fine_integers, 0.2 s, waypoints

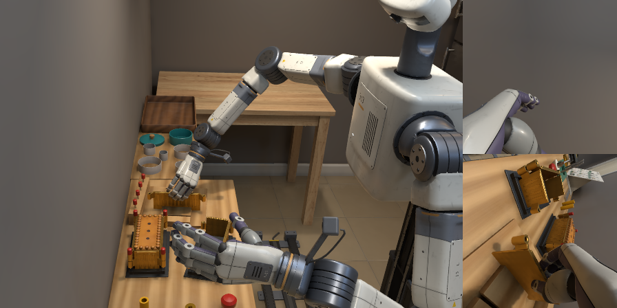R 559 -388 69, 53 -10 -84, 7 99 -7, 0, tips 16 44 124, 23 57 123, 4 58 126, -12 61 122, -27 63 109. L 517 317 474, 52 -85 3, -84 -52 -19, 96, tips 15 12 123, 21 -106 124, 4 -106 125, -13 -107 122, -28 -104 102. Base. Camera 575 958 953, -12 -87 -47, -99 11 6
55890,-38827,6894,701,25806,-1189,0,1618,4355,12390,2289,5667,12315,371,5839,12570,-1176,6130,12229,-2741,6308,10938,51706,31673,47403,15230,-10569,17511,9600,1504,1196,12310,2112,-10563,12425,396,-10617,12530,-1256,-10691,12154,-2814,-10436,10223,0,0,0

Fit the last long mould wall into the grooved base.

55864,-38576,8241,715,25819,-1161,0,1903,6879,11141,2096,4465,11788,383,5683,12496,-1201,5726,12067,-2736,6304,10940,51756,31694,47381,15233,-10566,17508,9600,1504,1196,12310,2112,-10563,12425,397,-10616,12531,-1257,-10692,12153,-2814,-10436,10223,-1,-20,1
